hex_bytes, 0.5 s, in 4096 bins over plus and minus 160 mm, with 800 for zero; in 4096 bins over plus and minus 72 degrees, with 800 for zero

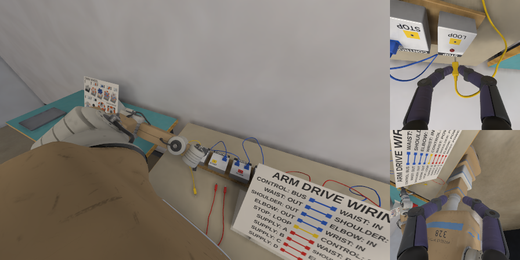R 422 246 -119, -39 91 15, 8 19 -98, 28, tips 0 -23 146, 0 22 146. L 27 576 451, 15 71 69, -98 3 18, 7, tips 0 13 146, 0 -10 146. Base. Head 50 44. Camera 1526, 0 69 72, 100 0 0

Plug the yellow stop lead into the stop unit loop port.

800800800800800800C6780080080080080080089D80889A7F680580BFFF800800800800800800800800800800800
